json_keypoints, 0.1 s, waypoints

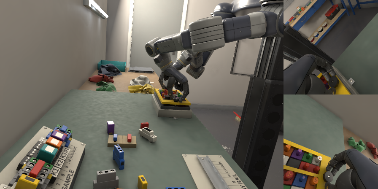R 356 -121 936, 0 0 -100, 96 -28 0, 20, tips 10 29 123, 24 66 125, 6 62 124, -9 41 56, -22 41 52. L 358 80 935, 0 0 -100, 96 -28 0, 20, tips 8 -31 123, 24 -68 126, 7 -64 125, -10 -41 58, -22 -41 52. Base. Camera 589 899 1179, -9 -96 -28, -99 7 8
{"right": {"points": [356.1, -120.7, 1055.9, 336.4, -114.9, 936.0, 375.3, -126.4, 935.9], "thumb": [9.8, 29.0, 123.4], "index": [23.6, 66.5, 124.9], "middle": [5.7, 62.5, 124.0], "ring": [-9.0, 41.3, 56.1], "little": [-22.0, 40.8, 51.6]}, "left": {"points": [358.0, 80.2, 1055.5, 376.7, 74.5, 935.4, 338.5, 85.5, 935.5], "thumb": [7.9, -30.9, 122.8], "index": [23.9, -67.6, 125.5], "middle": [6.6, -63.8, 124.6], "ring": [-9.9, -40.6, 57.5], "little": [-22.1, -40.8, 52.0]}, "base": [0.0, 0.0, 0.000]}

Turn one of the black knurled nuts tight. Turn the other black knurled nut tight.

{"right": {"points": [355.5, -119.4, 1056.1, 330.2, -111.8, 936.2, 380.2, -126.4, 936.0], "thumb": [13.6, 23.2, 124.5], "index": [23.6, 70.5, 124.9], "middle": [6.6, 71.8, 125.2], "ring": [-10.0, 40.3, 62.1], "little": [-21.0, 39.8, 54.6]}, "left": {"points": [358.1, 81.0, 1055.2, 382.8, 73.8, 935.2, 333.0, 88.2, 935.3], "thumb": [13.3, -23.6, 123.8], "index": [23.9, -70.6, 125.5], "middle": [6.6, -70.8, 124.6], "ring": [-9.9, -41.6, 62.5], "little": [-21.1, -38.8, 55.0]}, "base": [0.2, 0.2, 0.000]}
